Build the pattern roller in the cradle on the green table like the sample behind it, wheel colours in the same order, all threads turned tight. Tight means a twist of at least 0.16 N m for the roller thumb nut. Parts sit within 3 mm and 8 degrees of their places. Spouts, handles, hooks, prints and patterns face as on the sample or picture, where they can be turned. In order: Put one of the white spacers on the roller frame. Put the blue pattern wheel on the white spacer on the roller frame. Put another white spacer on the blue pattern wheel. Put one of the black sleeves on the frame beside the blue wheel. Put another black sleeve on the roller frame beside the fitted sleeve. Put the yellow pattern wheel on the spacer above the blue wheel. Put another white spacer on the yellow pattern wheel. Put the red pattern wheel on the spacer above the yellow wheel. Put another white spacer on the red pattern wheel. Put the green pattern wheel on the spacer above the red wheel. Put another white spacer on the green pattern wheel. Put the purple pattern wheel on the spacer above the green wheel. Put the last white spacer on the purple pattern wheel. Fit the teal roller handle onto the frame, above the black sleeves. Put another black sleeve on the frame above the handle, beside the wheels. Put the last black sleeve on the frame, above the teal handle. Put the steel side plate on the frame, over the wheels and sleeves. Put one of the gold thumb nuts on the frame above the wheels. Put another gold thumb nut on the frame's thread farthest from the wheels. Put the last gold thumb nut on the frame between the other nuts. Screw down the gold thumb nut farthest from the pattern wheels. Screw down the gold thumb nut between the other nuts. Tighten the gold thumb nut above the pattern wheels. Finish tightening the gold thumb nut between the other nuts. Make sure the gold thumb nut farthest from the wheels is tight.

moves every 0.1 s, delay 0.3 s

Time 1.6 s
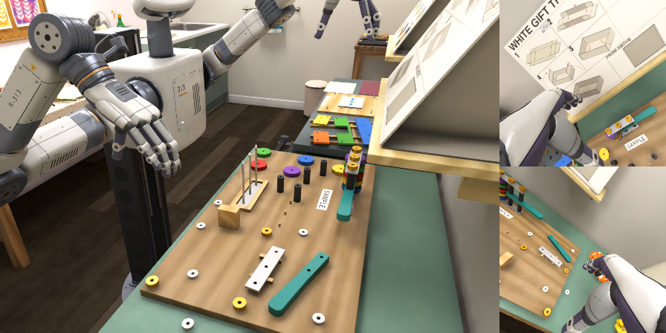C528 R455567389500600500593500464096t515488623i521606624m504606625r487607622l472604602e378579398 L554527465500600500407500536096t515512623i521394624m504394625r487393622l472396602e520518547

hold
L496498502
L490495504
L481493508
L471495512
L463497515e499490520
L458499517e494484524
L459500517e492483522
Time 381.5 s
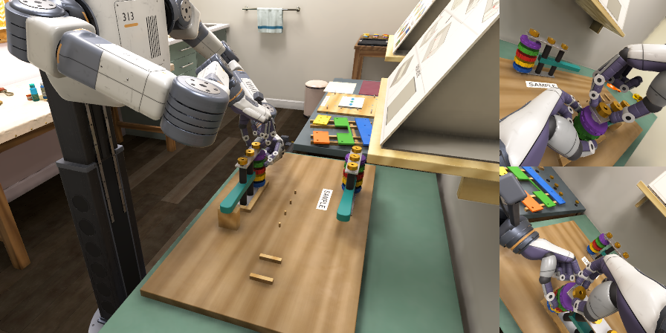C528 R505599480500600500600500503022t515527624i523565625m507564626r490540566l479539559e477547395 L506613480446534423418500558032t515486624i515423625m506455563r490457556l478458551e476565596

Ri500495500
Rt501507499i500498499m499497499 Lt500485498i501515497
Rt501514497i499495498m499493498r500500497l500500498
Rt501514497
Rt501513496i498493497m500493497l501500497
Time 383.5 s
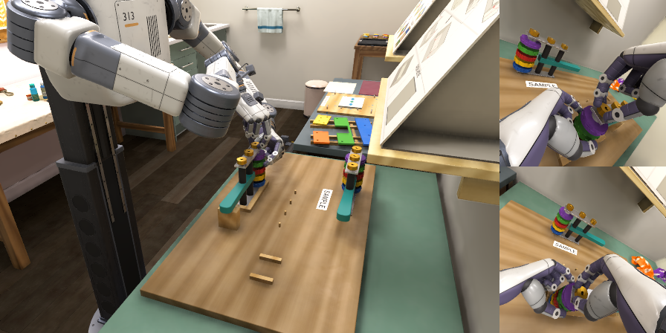C528 R505599480500600500578500437013t517531624i523556624m506563625r490542556l478541551e481551413 L506613480446534423419500558033t515487625i515423626m506455563r490457556l478458551e476565596

Rt506507496 Lt501480498i500513498
Lt502479497
Rt501505497 Lt502480498
Lt502481498i501511498
Lt501482498i500510498
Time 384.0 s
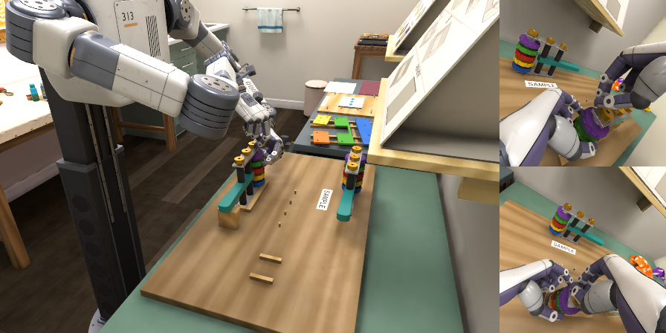C528 R505599479500600500577500437000t532547617i522552623m506554621r490542556l478541551e481551413 L505613480445534424419500558034t514489624i516426625m506455563r490457556l478458551e476565596

Lt501483498i500509498
Li500508498
hold
Rt484474510i502518504m500519505r500498510l501498509 Lt502482498i501509498
Rm500522506 Lt502476497i501513498
Rt485476508m500523505 Lt502475496i501516497
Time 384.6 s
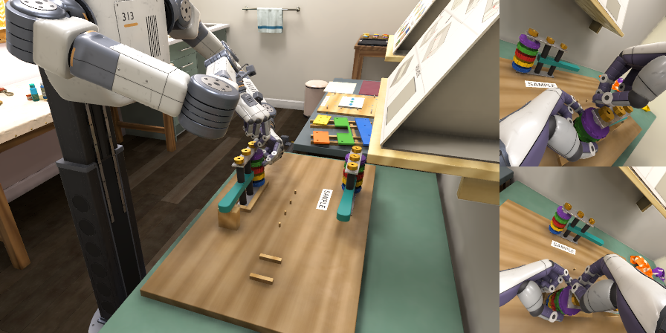C528 R505599479500600500577500437000t534552615i522551622m506553621r490542556l478541551e481551413 L505613480445534424419500558034t515489624i516426625m506455563r490457556l478458551e476565596

Rt486482504m500506501r500500502l500500502 Lt501477497
Rt487483503m500497499 Lt501478497i501515497
Rt485482503m500493499 Lt502480498i501512498
R498504499500489501500t483482501 Lt501481498i500510498
R497504498500470501500t482483501e494500474 Lt502480498i500508499
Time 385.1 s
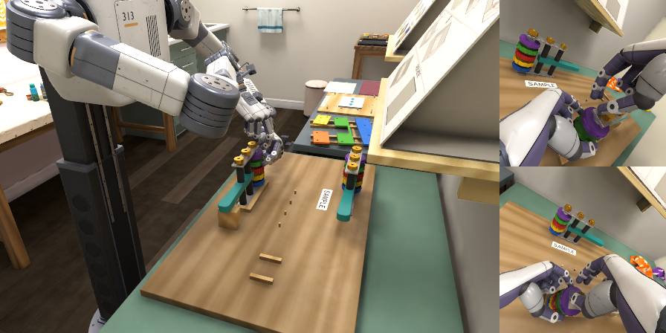C528 R505598480501600500577499437022t525535622i524568626m506576627r490540566l479539560e481551413 L505613481445534424419500558034t515489625i516426625m506455563r490457556l478458551e476565596

R497504497499454501500t482483501e491495460 Lt502476497i500510498
R496504495499448501500t481485500e488492453 Lt503471496i501514497
R496504493499457500500t478484500e489490460 Lt502472496
R496505492499477500500t475482500 Lt502473496i501513497
Rt473480500 Lt502475496i501512497
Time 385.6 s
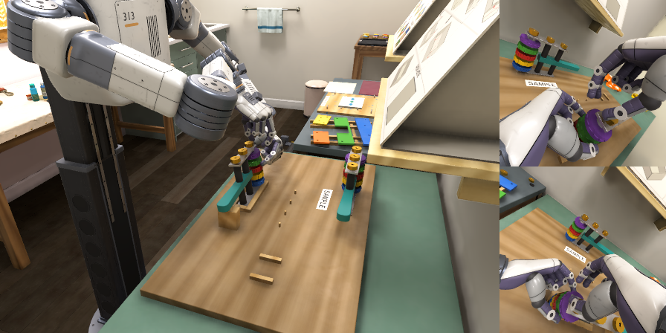C528 R506598481501600501594500465026t522528623i524568626m506569625r490540566l479539559e480550405 L505614481445534424419500558035t515492625i516428625m506455563r490457556l478458551e475565597

R497506491498497501500t471478500 Lt502477497i501510498
Rt469477499 Lt502479497i501508498
Rt468476499 Lt501481498i500508498
Rt469477498 Lt501483498i500508498
Rt469477497
